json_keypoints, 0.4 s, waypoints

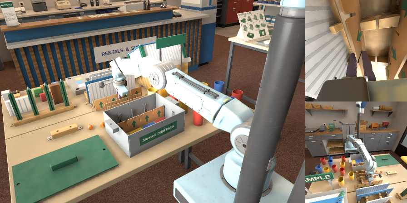R 831 120 68, 31 0 -95, -95 -1 -31, 13. Base. Camera -241 535 661, 75 -44 -50, -53 -85 -3
{"arm": {"points": [794.5, 120.0, 182.4, 846.8, 120.3, 73.2, 815.4, 119.8, 63.1]}, "base": [0.0, 0.0, 0.000]}

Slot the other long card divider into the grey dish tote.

{"arm": {"points": [794.6, 120.1, 182.6, 840.8, 120.3, 71.3, 821.7, 120.0, 65.2]}, "base": [0.0, 0.1, 0.000]}
